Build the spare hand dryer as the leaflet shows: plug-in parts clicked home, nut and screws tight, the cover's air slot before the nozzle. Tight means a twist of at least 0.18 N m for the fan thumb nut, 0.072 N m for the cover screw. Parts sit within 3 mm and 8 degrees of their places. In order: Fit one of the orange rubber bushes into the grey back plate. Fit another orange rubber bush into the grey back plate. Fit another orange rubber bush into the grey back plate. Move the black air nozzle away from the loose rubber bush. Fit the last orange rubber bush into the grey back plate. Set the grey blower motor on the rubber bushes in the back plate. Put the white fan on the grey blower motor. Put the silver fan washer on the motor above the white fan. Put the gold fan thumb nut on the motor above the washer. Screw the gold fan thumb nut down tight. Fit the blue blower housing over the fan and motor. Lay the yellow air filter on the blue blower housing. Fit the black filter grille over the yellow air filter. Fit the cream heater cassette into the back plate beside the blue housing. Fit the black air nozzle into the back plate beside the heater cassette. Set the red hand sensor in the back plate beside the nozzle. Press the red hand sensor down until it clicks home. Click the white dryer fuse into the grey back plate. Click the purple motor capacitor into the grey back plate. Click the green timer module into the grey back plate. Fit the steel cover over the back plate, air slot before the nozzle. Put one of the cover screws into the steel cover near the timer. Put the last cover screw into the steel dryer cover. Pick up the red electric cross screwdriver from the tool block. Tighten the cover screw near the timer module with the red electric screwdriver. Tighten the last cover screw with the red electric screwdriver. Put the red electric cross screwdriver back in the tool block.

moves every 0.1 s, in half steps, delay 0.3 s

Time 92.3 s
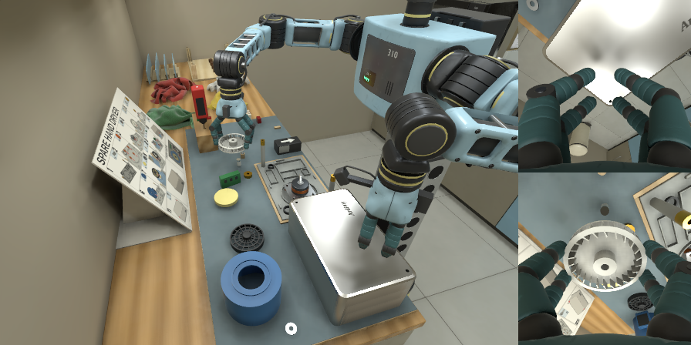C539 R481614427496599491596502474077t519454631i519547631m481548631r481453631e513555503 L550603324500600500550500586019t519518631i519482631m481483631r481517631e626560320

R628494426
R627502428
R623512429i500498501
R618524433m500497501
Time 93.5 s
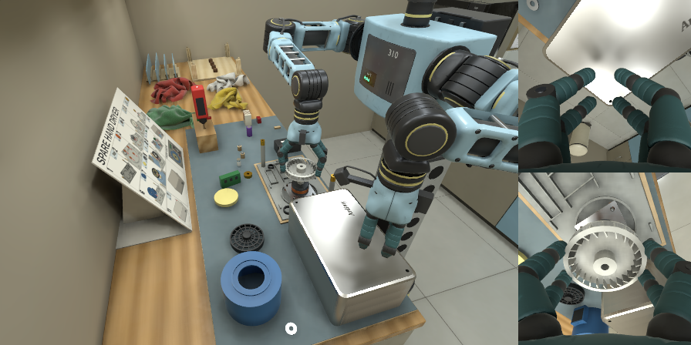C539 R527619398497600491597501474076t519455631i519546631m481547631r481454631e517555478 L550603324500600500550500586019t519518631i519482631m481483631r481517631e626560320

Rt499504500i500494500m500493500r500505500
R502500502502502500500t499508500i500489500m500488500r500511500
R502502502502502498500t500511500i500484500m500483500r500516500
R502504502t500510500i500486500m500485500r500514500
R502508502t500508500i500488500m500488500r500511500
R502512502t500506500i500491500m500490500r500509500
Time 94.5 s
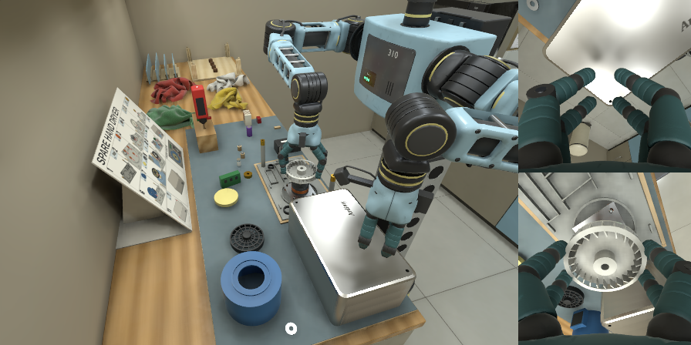C539 R528621398498600492596500473075t519455631i519546631m481547631r481454631e517556478 L550603324500600500550500586019t519518631i519482631m481483631r481517631e626560320

R501528504t500504500r500505501
R501524504
R502520502t500503500m500494501r500504501
R502512502r500505500
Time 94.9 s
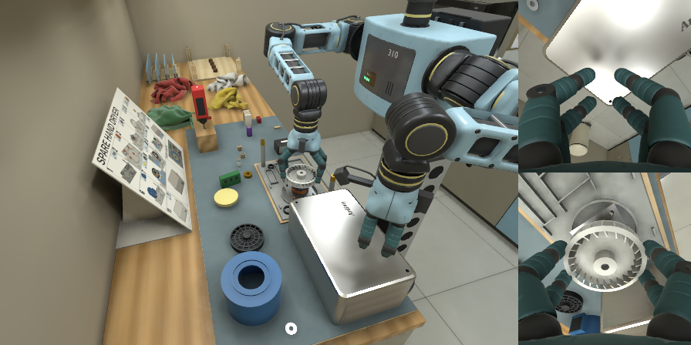C539 R528625398498600492596500473076t519455631i519547631m481547631r481454631e517558477 L550603324500600500550500586019t519518631i519482631m481483631r481517631e626560320

Rt499504500i500494500m500493501r500506500
Rt499506500i500492500m500491500r500508500
Ri500491500m500490500r500509500
Rt500506500i500492500m500491500r500508500
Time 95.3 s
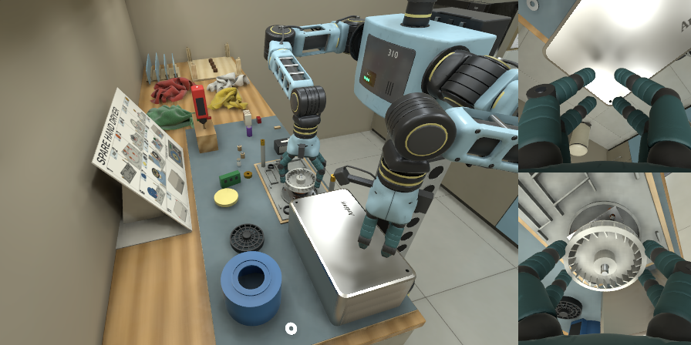C539 R528629398498600492596500473076t519454631i519547631m481547631r481454631e517559477 L550603324500600500550500586019t519518631i519482631m481483631r481517631e626560320

Rt500505500i500494500m500493500r500506500
Rt500502500i500497500m500496500r500503500
R502496502t499500500i500499500m500499500r500500501
Rt500498500i500502500m500502500r500498500
Rt500496500i500504500m500504500r500496500
Rt500493500i500507500m500506500r500494500
Ri500505500r500495500
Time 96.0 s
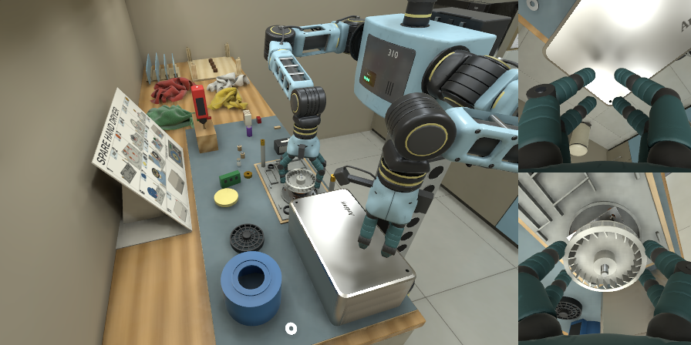C539 R528629398498600492596500473077t518454631i519547631m481547631r481453631e517560477 L550603324500600500550500586019t519518631i519482631m481483631r481517631e626560320

Rt500497500m500502500
hold
hold
Lt500502501i500498501m500497501r500503501
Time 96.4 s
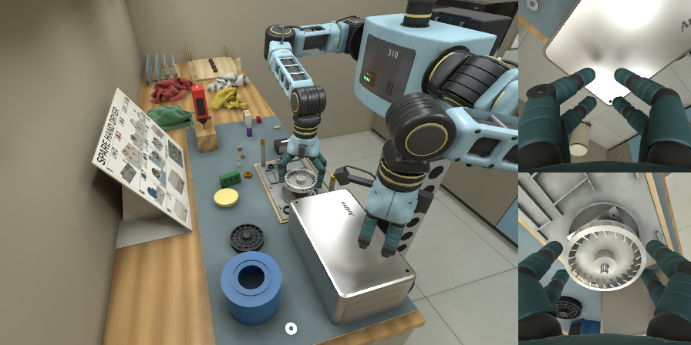C539 R528628398498600492596500473089t518447631i519552631m481552631r481448631e517559477 L550603324500600500550500586019t519518631i519482631m481483631r481517631e626560320

Lt500514503i500486503m500486503r500514503
Lt500531504i500469504m500469504r500531504
Lt500538500i500458500m500459500r500541500
Lt500534496i500464497m500464497r500536497
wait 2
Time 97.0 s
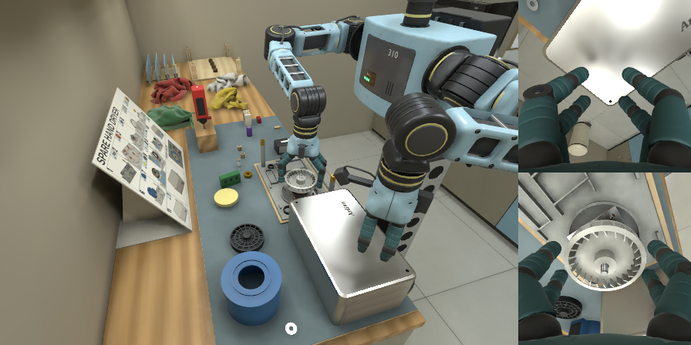C539 R528628398498600492596500473090t518447631i519553631m481553631r481447631e517559477 L550603324500600500550500586046t519532635i519470635m481470634r481530634e626560320

Li500496498
hold
R501486504 L498496500500494500500t500488500i500511499m500511499r500489499
R501462504 L493490497500484500500
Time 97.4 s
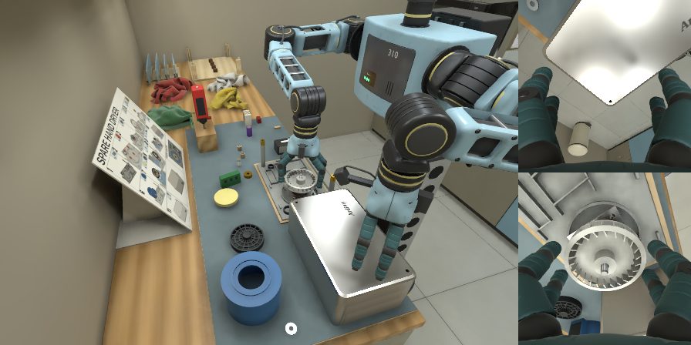C539 R528628398498600492596500473090t518447631i519553631m481553631r481447631e517559477 L550603324500600500550500586112t519565631i519436632m481436632r481564632e626560320

R497432518 L485484491500468500500t500489500i500511500m500510500r500489500
R490408541502500500500 L476478487500452502500t500489500i500511500m500510500r500489500
R483404570 L471476482500440502500t500489497i500512498m500511499r500488498
R478412598 L467474482500434502500t500489493i500511495m500510497r500489495
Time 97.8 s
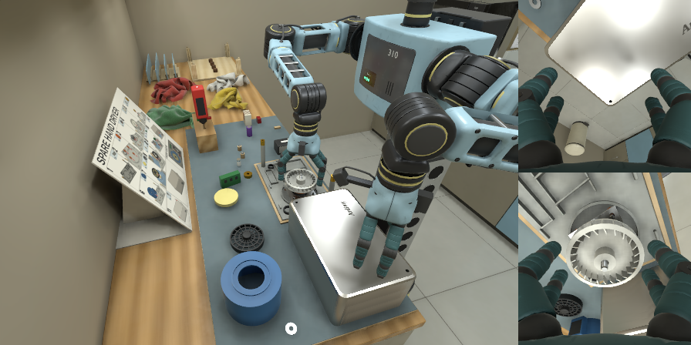C539 R528624398498600492596500473090t518447631i519553631m481553631r481447631e517557478 L549602323500600500544500590093t519554631i519445631m481445631r481555631e624559320

R472430617504498499500 L465474479500432502500t500485485i500513487m500511490r500487487
R470446631 L465476479499432504500t500485484i500516483m500517482r500484483e469474500
R466460636507500497500e499480626 L463478479497432504500t500488487i500514485m500515484r500486485e467470500
R468468640 L466482477497432504500t500492491i500510489m500511487r500490489
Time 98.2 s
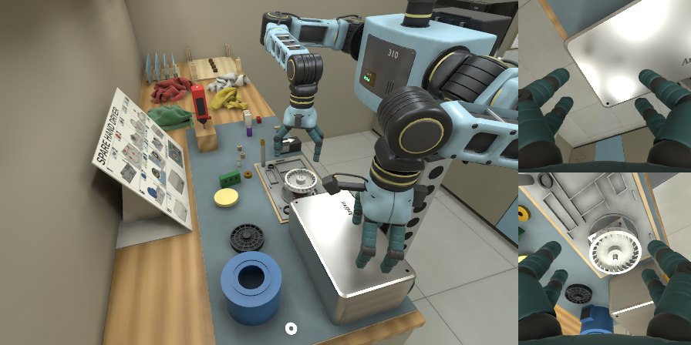C539 R525611409497600492596501473090t518447631i519553631m481553631r481447631e515551487 L544599320500600500515500599068t519541627i519457628m481456630r481543628e621557320

R468476640507500497500 L465484479498432502500t500493495i500508493m500508492r500492493
R467482642 L465486479500432502500t500498498i500507496m500507495r500493496
R465488642507500497500 L465488479498432502500t500497500i500503499m500502498r500497499
R465490644 L464490477497432504500t500498500i500503499m500503499r500497499
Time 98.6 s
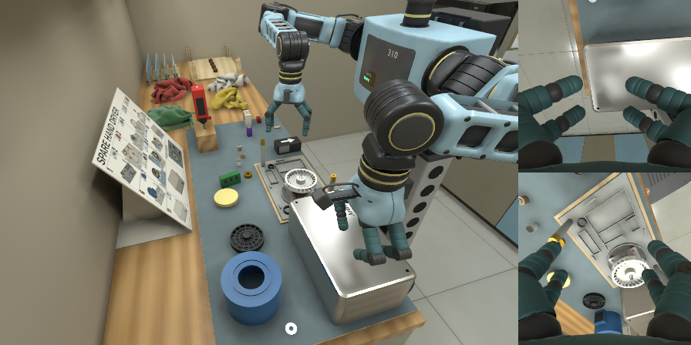C539 R520604430498600493596500473090t518447631i519553631m481553631r481447631e514548508 L538596316499600500477500597036t519525610i519473612m481473612r481527612e616553320

R465494644506500499500 L466494477497432504500t500498499i500503498m500503498r500497498
R467496644506500499500 L465498479497432504500t500499500i500501500m500501500r500499500
R467500642506500499500 L465502479498432502500m500501500e460478509
R467502642 L465506479496432501500
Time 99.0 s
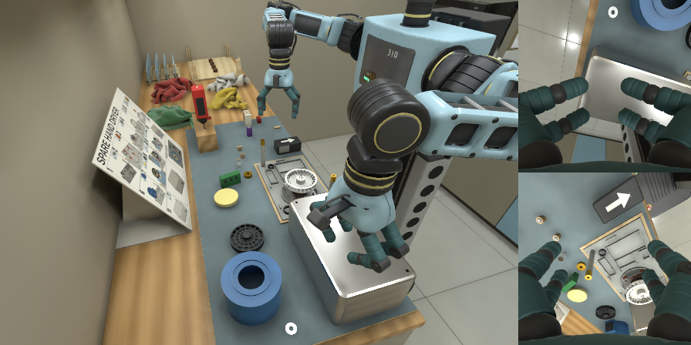C539 R514602453499600495596500473090t518447631i519553631m481553631r481447631e520549529 L532594312498600499442500581027t519522609i519478609m481477609r481522609e610549320

R466504640506500499500 L464512477496430501500
R466504638506500499500 L466518477496430501500
R471506625 L466526477498432502500
R477506602504500499500 L466536477498432502500
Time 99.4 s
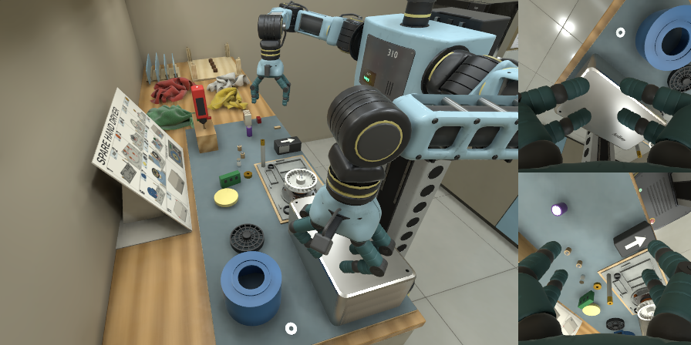C539 R509602475499600497596500474090t518447631i519553631m481553631r481447631e531553548 L526595308499600497415500553026t519521609i519479609m481479609r481521609e604546321

R487506571504500499500 L466552477498432502500
R493504539 L466570477496432501500
L468590478496438501500
L473608481496448501500
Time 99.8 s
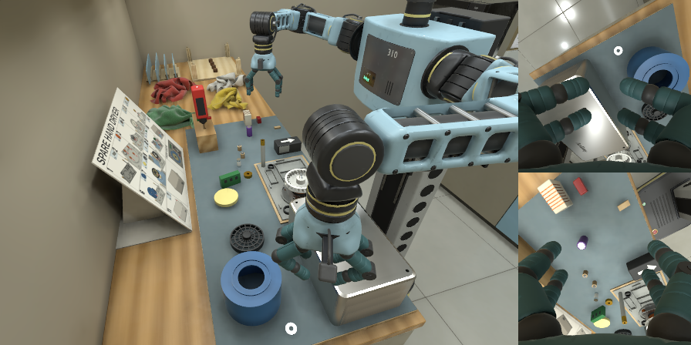C539 R504603496500600499596500474090t518447631i519553631m481553631r481447631e545557560 L520601304500600496401501512026t519521609i519479609m481479609r481521609e594546323

L480620486498460502500
L489626492498474502500e460544509
L494626497498486502500e466544510
L500622500e472546509
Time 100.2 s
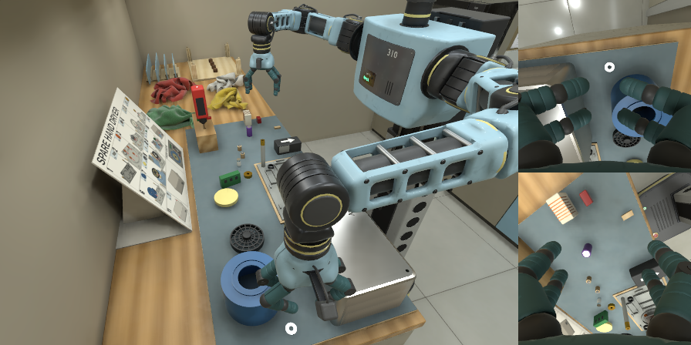C539 R503603498500600500596500474090t518447631i519553631m481553631r481447631e546558560 L514617301502600495402501481026t519521609i519479609m481479609r481521609e586551325

L502608500e476542510
L504586501500500502500
L504558501
L504532503
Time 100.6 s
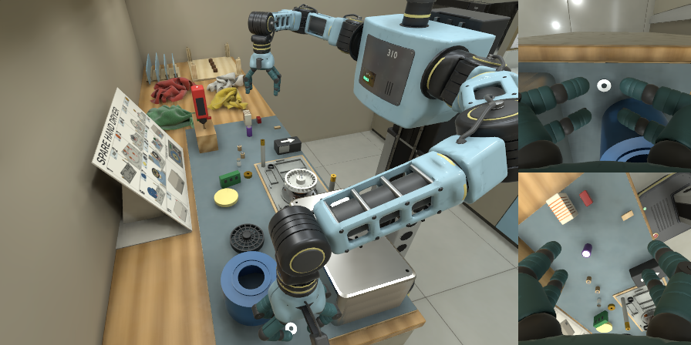C539 R503603498500600500596500474090t518447631i519553631m481553631r481447631e546558560 L513634300503600494403501474026t519521609i519479609m481479609r481521609e582556327

hold
hold
hold
hold
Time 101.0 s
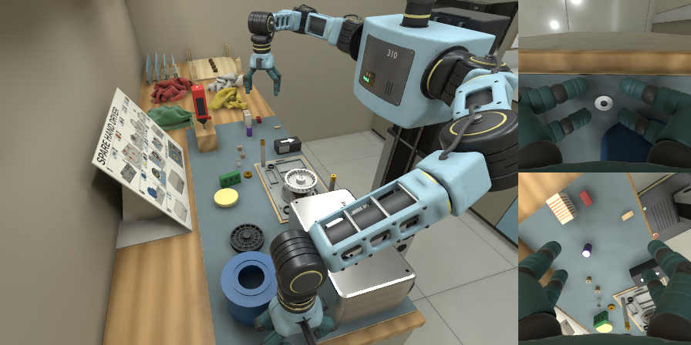C539 R503603498500600500596500474090t518447631i519553631m481553631r481447631e546558560 L513644300502600494403501474026t519521609i519479609m481479609r481521609e580561328

L502498500
hold
R502498500
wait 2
R502498500 L502506500
L502514498500500502500
L504520499
L502518498
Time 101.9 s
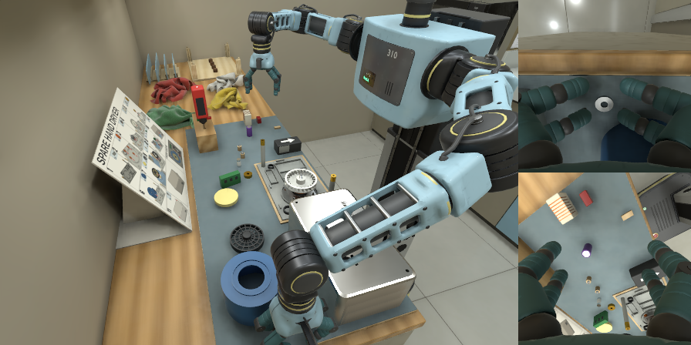C539 R503603498500600500596500474090t518447631i519553631m481553631r481447631e546558560 L514644300502600494403500474026t519521609i519479609m481479609r481521609e580561328

L502512500
L502506500
hold
Lt500495500i500505500m500505500r500495500
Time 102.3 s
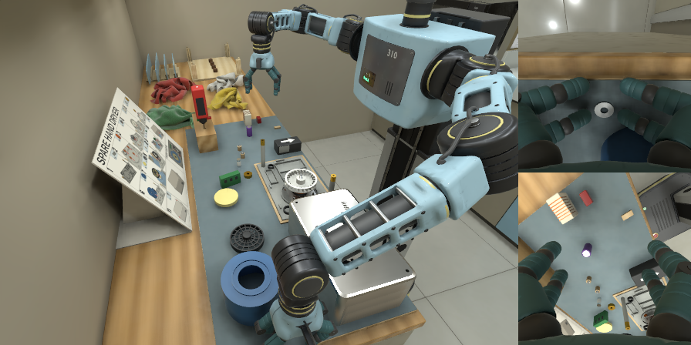C539 R503603498500600500596500474090t518447631i519553631m481553631r481447631e546558560 L514647300501600494403500474026t519521609i519479609m481479609r481521609e580562328

hold
Lt500495500i500505500
Lt500495500i500505500m500504501r500495501
Lt500495500i500505500m500504501
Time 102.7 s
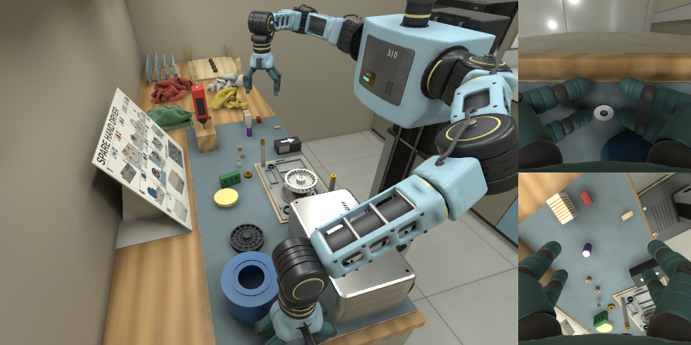C539 R503603498500600500596500474090t518447631i519553631m481553631r481447631e546558560 L514648300501600494403499474021t519518609i519481609m481481609r481519609e579563328

Lt500495500i500505500m500504501r500495501
Lt500495500i500505500r500499500
Lt500495500i500505500m500499500r500501500
Lt500495500i500505500
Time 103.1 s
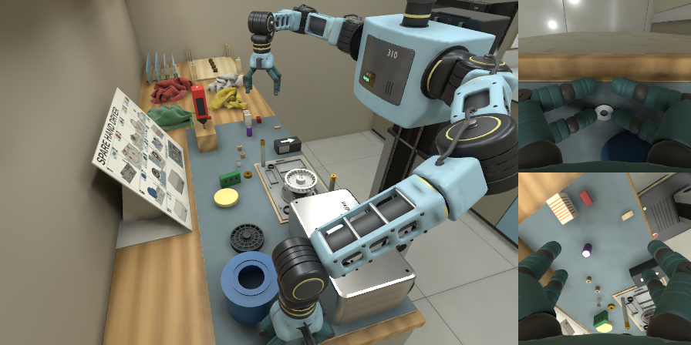C539 R503603498500600500596500474090t518447631i519553631m481553631r481447631e546558560 L514647300501600494403500474008t519511609i519487609m481485609r481514609e579563328

L502502500t500496500i500505500
Lt500500499i500501499m500502499r500498499
Lt500500499i500501498m500503499r500497499
Lt500500498
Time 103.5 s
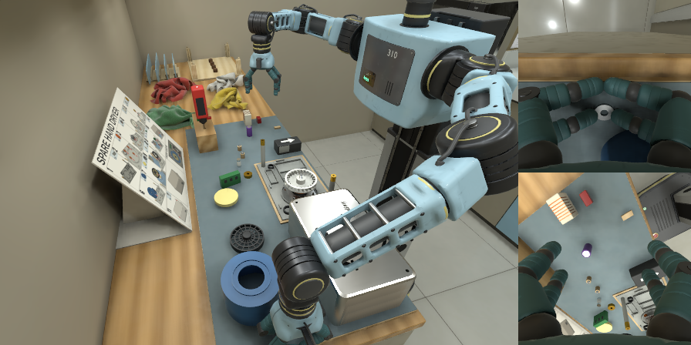C539 R503603498500600500596500474090t518447631i519553631m481553631r481447631e546558560 L514648300501600494403500474000t519506609i519492609m481485609r481514609e579563328

Lt500498499i500503498m500505499r500496499
Li500502499m500503499r500497499
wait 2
L502494500
L502484500
L502464500
L503442505e516480491
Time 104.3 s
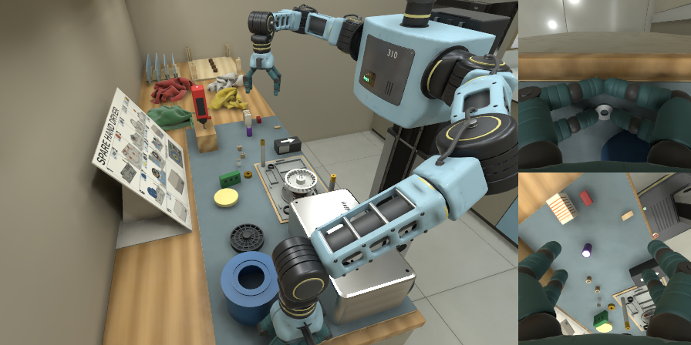C539 R503603498500600500596500474090t518447631i519553631m481553631r481447631e546558560 L514647300501600494403500474000t519506609i519493609m481486609r481514609e579563328

L505414515e529468487
L508392532t500499499e537460485
L511384559
L515390584
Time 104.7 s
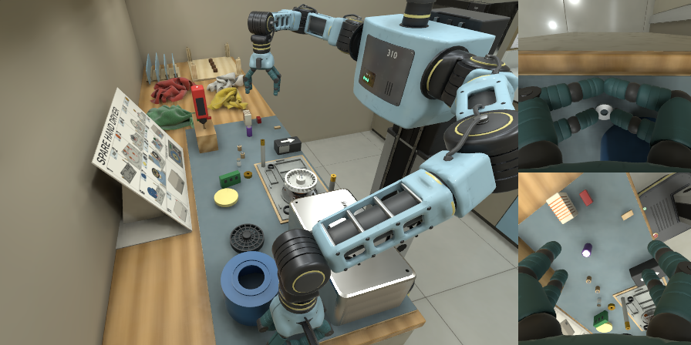C539 R503603498500600500596500474090t518447631i519553631m481553631r481447631e546558560 L514642300501600494403499474000t519506609i519493609m481486609r481513609e581561327

L519406607
L520424622500500498500
L522442632
L525456639
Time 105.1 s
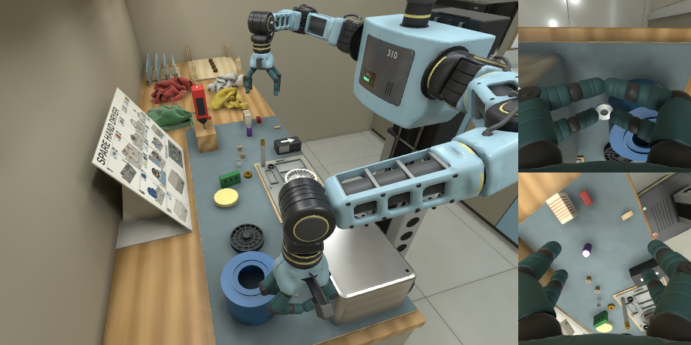C539 R503603498500600500596500474090t518447631i519553631m481553631r481447631e546558560 L515624309500600493403499474000t519506608i519493609m481486609r481513609e588554324

L526468643e499480504
L525476647e488476508
L525486647
L525494649
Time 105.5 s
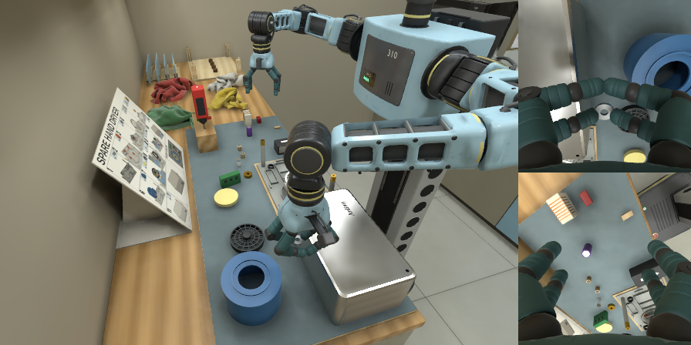C539 R503603498500600500596500474090t518447631i519553631m481553631r481447631e546558560 L519615330500600493403498474000t519506608i519493609m481486609r481513609e593549323

L525500647
L525508647
L525516647i500501499e439478533
L526526645t500500499
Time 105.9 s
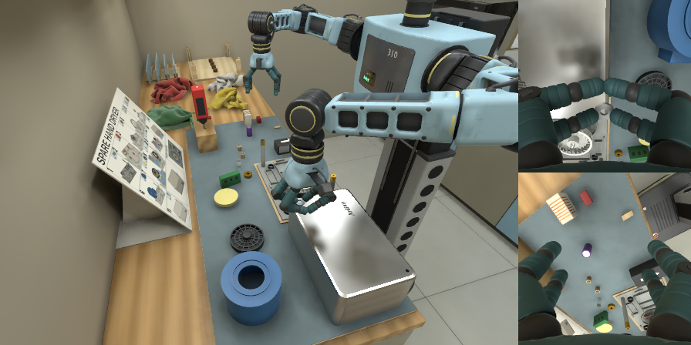C539 R503603498500600500596500474090t518447631i519553631m481553631r481447631e546557560 L523612356501600493403499474000t519506608i519493609m481486609r481513609e590545325

L525536639
L525546629
L520554597502502500500t500499500i500502499m500501500
L514554566
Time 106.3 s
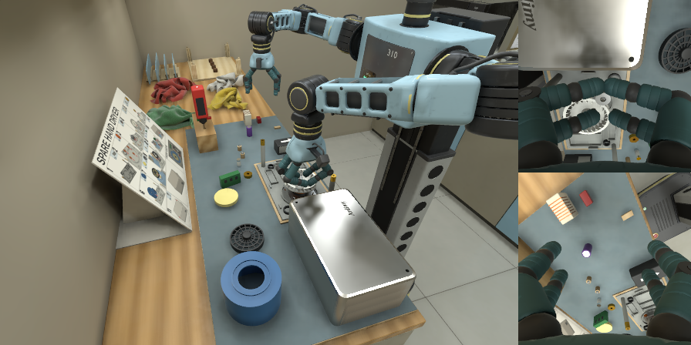C539 R503603498500600500596500474090t518447631i519553631m481553631r481447631e546558560 L527616379501600492403499474000t519506608i519493608m481488608r481511608e579542331

L508540534t500498501i500503501m500503502r500497502
Lm500504502
Lt500498500m500504501r500496501
Lm500505500r500495500
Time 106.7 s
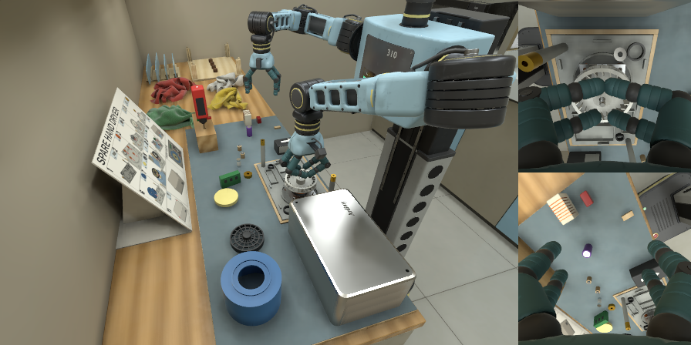C539 R503603498500600500596500474090t518447631i519553631m481553631r481447631e546558560 L529623392501600492403499475000t519506609i519493608m481489608r481511607e571543336

Lt500498498i500503497m500502498r500498498
Lt500497498i500504497m500502498
Lr500499498
hold
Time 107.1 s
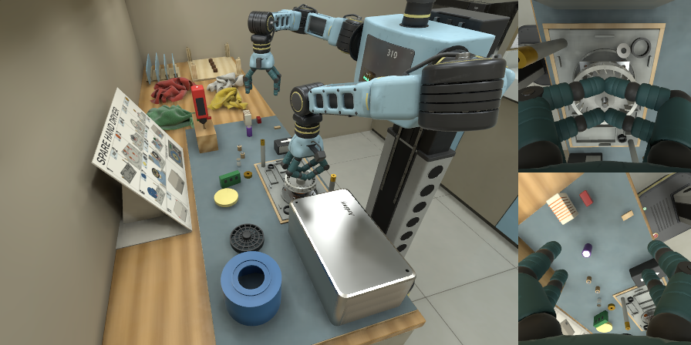C539 R503603498500600500596500474090t518447631i519553631m481553631r481447631e546558560 L529625393501600493403499475000t519506610i519494610m481493609r481507609e570544337

L505500497t500498498
Li500503497
hold
Lt500499498
Lt500499499i500502498
Lt500499499
hold
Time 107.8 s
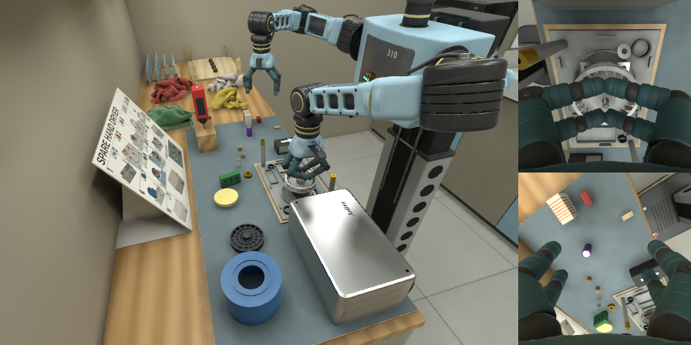C539 R503603498500600500596500474090t518447631i519553631m481553631r481447631e546558560 L529625393501600493403499475000t519506609i519494609m481494608r481507608e570544337

L502488498
L502466498
L502446498t500499499
L502438498
L502448500
hold
L502486500t500499499
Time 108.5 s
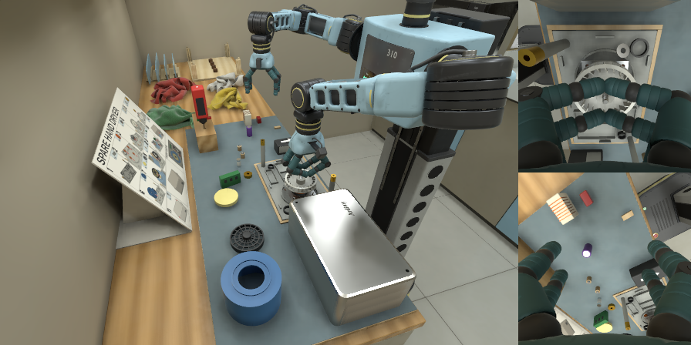C539 R503603498500600500596500474090t518447631i519553631m481553631r481447631e546558560 L529620393500600493403499475000t519506609i519493609m481494608r481507608e572542336

Li500501498
hold
hold
Lt500501502i500500502m500499502r500500502
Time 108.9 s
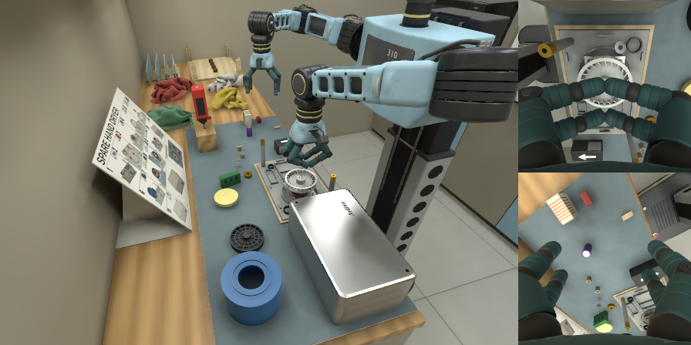C539 R503603498500600500596500474090t518447631i519553631m481553631r481447631e546558560 L529615393501600493403499475000t519506609i519494609m481494608r481507608e573541336

Lt500514515i500488515m500488515r500512515
Lt500536524i500464524m500465524r500534524
Lt500551519i500447520m500449520r500551520
Lt500544507i500452509m500453509r500546509
Lr500530500
Lt500512498i500486498m500485498r500515498
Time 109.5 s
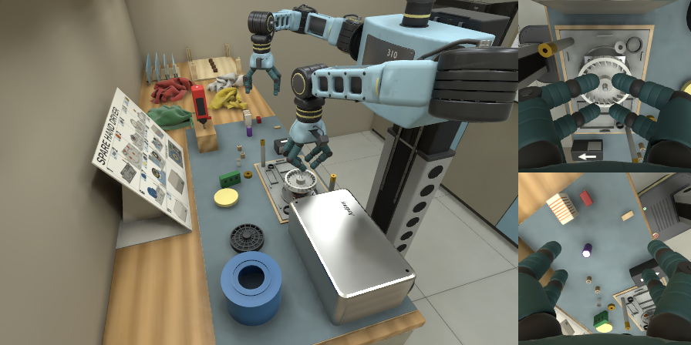C539 R503603498500600500596500474090t518447631i519553631m481553631r481447631e546558560 L529615393501600493403499475023t519521624i519482623m481482623r481518622e572541336

Lt500504499i500495498m500494498
Lm500497499
L495506495t500488499i500511499m500511499r500489499
L481516490500498500500t500487500i500512500r500488500
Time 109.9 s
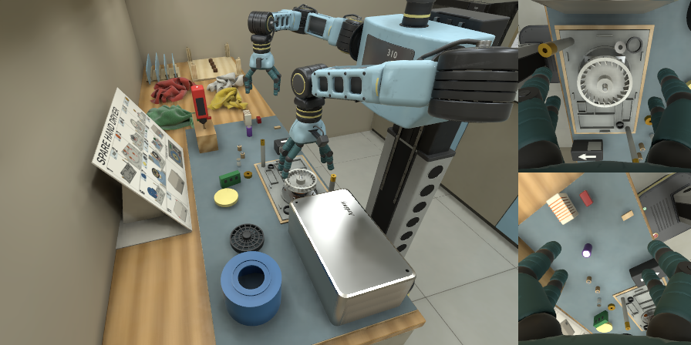C539 R503603498500600500596500474090t518447631i519553631m481553631r481447631e546558560 L529615393501600493403499475112t519565632i519435632m481437632r481563632e572541336

L468528484500498498500t500489499i500511499m500511499r500489499
L462536477502498498500t500489500i500510500m500511500r500490500
L472534464t500488500i500511500m500512500r500489500
L493528448t500488500i500512500m500512500r500489500e520510481
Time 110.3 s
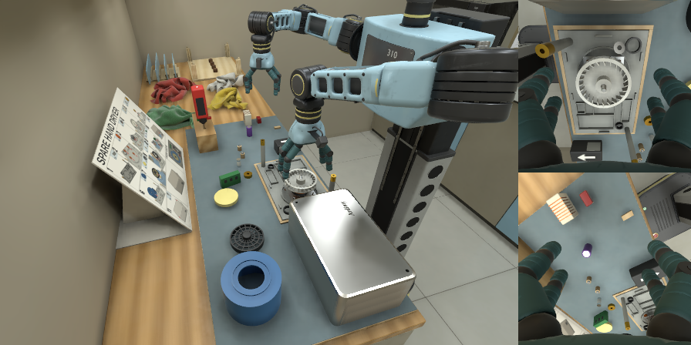C539 R503603498500600500596500474090t518447631i519553631m481553631r481447631e546558560 L528615392501600493403499475099t519557631i519442632m481443631r481558632e572541337

L516518436t500488500i500511500m500512500r500489500e538506470
L527512432t500488500i500511500m500512500r500489500
L528508438t500488500i500511500m500512500r500489500
L524506449t500488500i500511500m500512500r500488500
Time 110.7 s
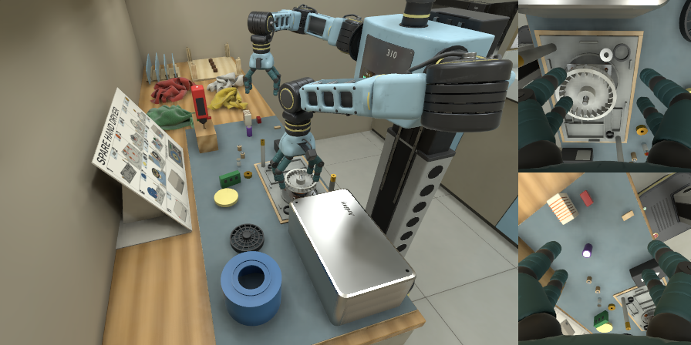C539 R503603498500600500596500474090t518447631i519553631m481553631r481447631e546558560 L523621388502600494403501474073t519543631i519454631m481455631r481546631e571544336

L518502461t500488500i500512500m500512500r500488500
L514500466t500488500i500512500m500512500r500488500
L512500466t500494500i500513500m500512500r500487500
L513500464t500494500i500513500m500506500r500492500
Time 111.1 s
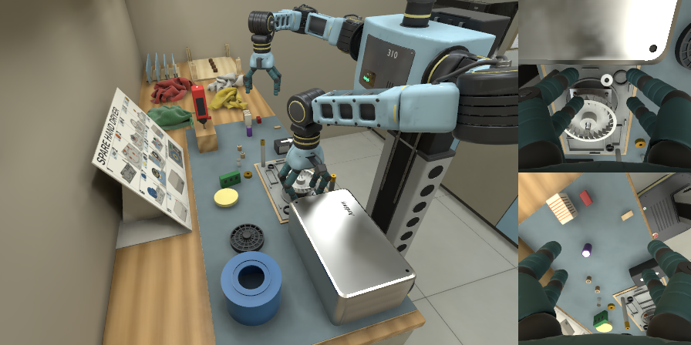C539 R503603498500600500596500474090t518447631i519553631m481553631r481447631e546558560 L527623377501600495403500474045t519528631i519467631m481469631r481533632e579545330

L512500468i500507500m500505500r500494500
Lt500499500i500504499m500501500r500498500
L504500491498504498500t500488495i500519492m500519492r500481492
L500498502498510498500t500479490i500532484m500531484r500469484
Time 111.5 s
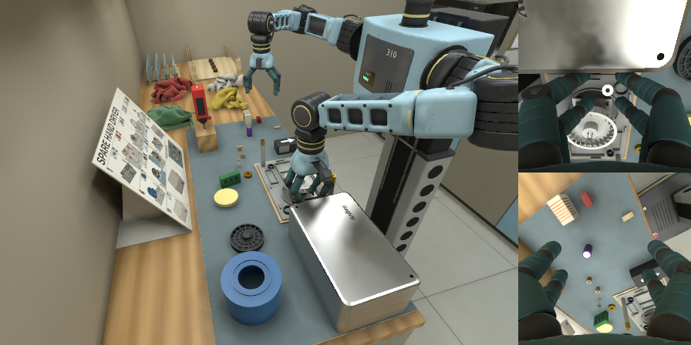C539 R503603498500600500596500474090t518447631i519553631m481553631r481447631e546558560 L528623373502600494404500474024t518518631i519478632m481482631r481519632e584546328

L498498510499518496500t500483492i500526487m500525487r500475487
L497496514499522496500t500509504i500490505m500490504r500509504
L497496518499524494500i500489505
L497496516499524494500
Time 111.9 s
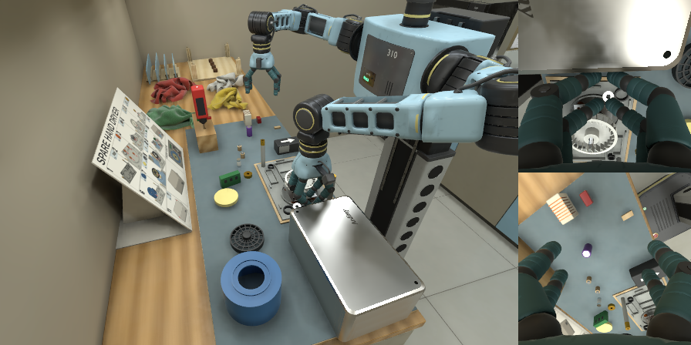C539 R503603498500600500597500474090t518447631i519553631m481553631r481447631e546558560 L529623371503600494403501476000t518506627i519495627m481495627r481506627e584546327

hold
Li500498500
hold
L502500500
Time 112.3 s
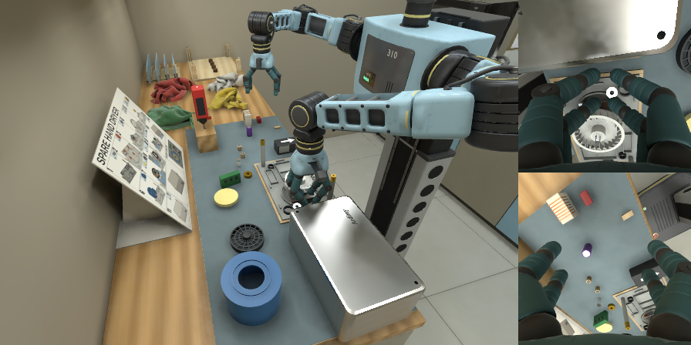C539 R503603498500600500596500474090t518447631i519553631m481553631r481447631e546558560 L528622373505600493401504489013t518514631i519486631m481486631r481513631e581546329

hold
hold
L501502506500506498500
L500504510498514498500
L499512516499520496500
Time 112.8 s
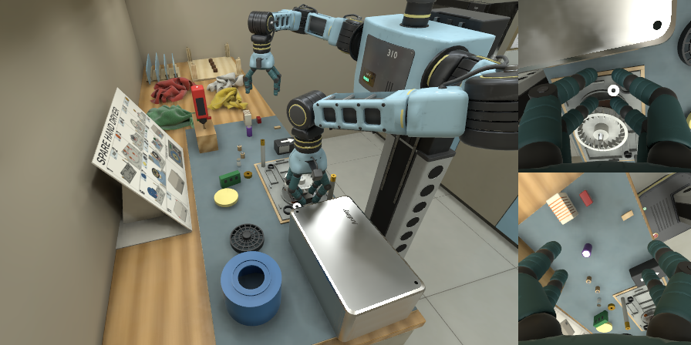C539 R503603498500600500596500474090t518447631i519553631m481553631r481447631e546558560 L528622374506600493400505491014t518515631i519485631m481485631r481514631e581546329

L498522520499522496500
L499544518499518496500
L499564514
L500570508500506500500
